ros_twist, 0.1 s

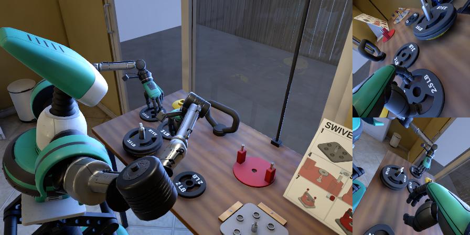R 430 -103 184, -1 6 -100, 3 100 6, 24, tips 15 27 124, 23 66 125, 6 67 125, -10 40 66, -21 39 59. L 491 326 33, 0 0 -100, -23 97 0, 56, tips 15 -12 124, 24 -82 125, 6 -82 126, -10 -41 66, -21 -39 60. Base. Camera 113 -829 803, 33 76 -56, 91 -42 -3

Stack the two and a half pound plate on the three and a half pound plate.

right_twist: {linear: {x: 0.000, y: 0.000, z: 0.000}, angular: {x: 0.00, y: 0.00, z: 0.00}}
right_gripper: {position: 0.024}
right_thumb: {thumb_x: 0.000, thumb_y: 0.000, thumb_z: 0.000}
right_index: {index_x: 0.000, index_y: 0.000, index_z: 0.000}
right_middle: {middle_x: 0.000, middle_y: 0.000, middle_z: 0.000}
right_ring: {ring_x: 0.000, ring_y: 0.000, ring_z: 0.000}
right_little: {little_x: 0.000, little_y: 0.000, little_z: 0.000}
left_twist: {linear: {x: 0.003, y: 0.002, z: -0.021}, angular: {x: 0.00, y: 0.00, z: 0.00}}
left_gripper: {position: 0.056}
left_thumb: {thumb_x: 0.000, thumb_y: 0.000, thumb_z: 0.000}
left_index: {index_x: 0.000, index_y: 0.000, index_z: 0.000}
left_middle: {middle_x: 0.000, middle_y: 0.000, middle_z: 0.000}
left_ring: {ring_x: 0.000, ring_y: 0.000, ring_z: 0.000}
left_little: {little_x: 0.000, little_y: 0.000, little_z: 0.000}
cmd_vel: {linear: {x: 0.000, y: 0.000}, angular: {z: 0.00}}
